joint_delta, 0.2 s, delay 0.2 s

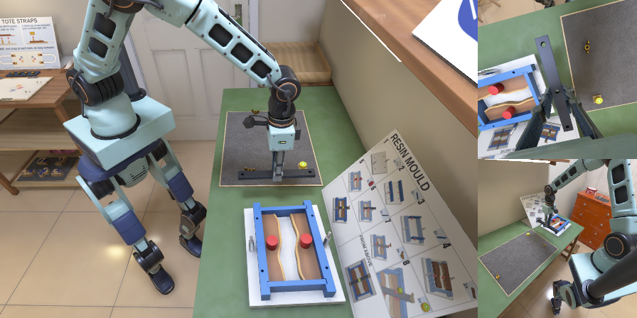R joints -4 40 30 101 -26 46 5, 484 226 139, 1 0 -100, -66 75 0, 25. Torso joints 405. Base. Camera 765 -234 709, -49 52 -70, 76 65 -4

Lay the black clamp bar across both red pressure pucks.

R573552489395497551378490
